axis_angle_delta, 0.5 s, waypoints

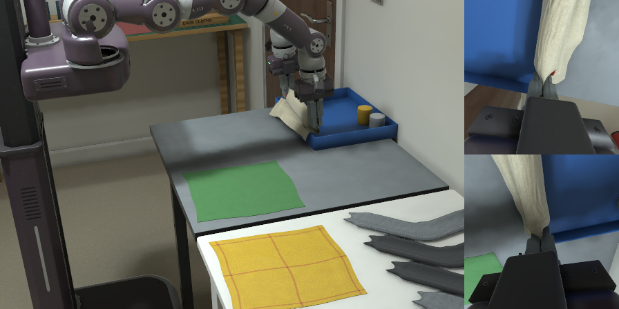R 625 -137 69, 7 0 -100, 100 1 7, 6. L 625 91 69, 8 0 -100, -100 0 -8, 7. Base. Camera 21 -1671 766, 21 88 -43, 97 -25 -5

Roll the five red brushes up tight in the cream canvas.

right position: 0.9 0.2 -0.6; rotation: -0.36 0.74 -0.56 0.1; gripper: 0.5
left position: 1.0 -0.1 -0.8; rotation: -0.58 0.81 -0.05 0.4; gripper: 0.0
base: -0.1 0.0 0.0
